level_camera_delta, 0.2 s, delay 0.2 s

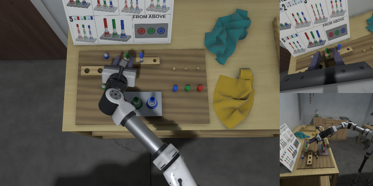R -75 853 322, 12 57 81, 99 0 -14, 38. Base. Camera 1001, -2 97 23, 100 2 0

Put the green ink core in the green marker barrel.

R502514517500500500500 B500500500
